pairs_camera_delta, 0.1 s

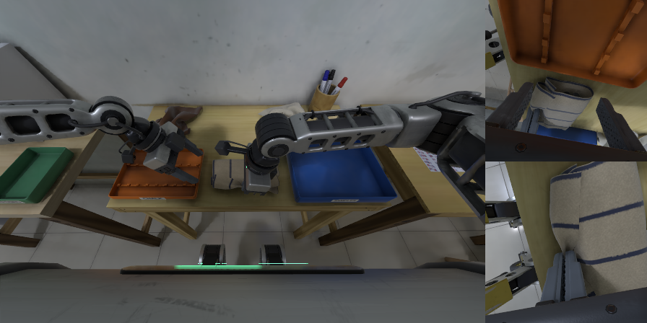R 9 68 450, -22 54 81, 0 -83 55, 2. L -131 11 451, 53 47 70, 0 -83 56, 80. Base. Head 0 56. Camera 441, 0 -56 -83

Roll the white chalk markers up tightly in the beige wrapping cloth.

R: position x=+0 y=+2 z=+1 rotation rx=+5.8 ry=-1.2 rz=+0.8 grip=-2 | L: position x=+0 y=+0 z=+0 | base forward=+0 left=+0 turn_left=+0.0 | head pan=-0.1 tilt=-0.1
